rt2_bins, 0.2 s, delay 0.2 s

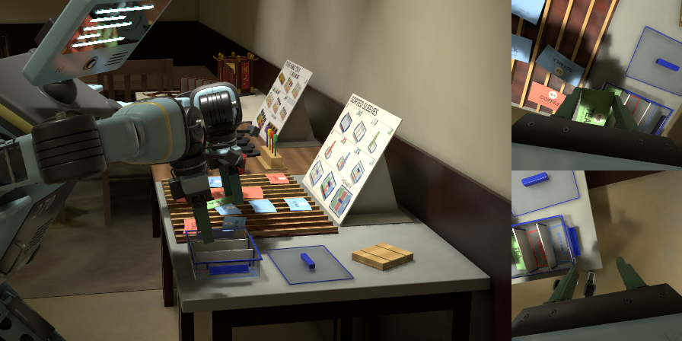R 476 -136 136, 19 5 -98, 36 -93 2, 68. L 473 178 115, 17 5 -98, 49 -87 4, 57. Base. Camera 807 -1562 625, -16 96 -25, 99 16 0

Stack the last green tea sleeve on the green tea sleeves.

0 128 128 128 128 128 128 97 128 120 120 128 127 122 126 128 128 128
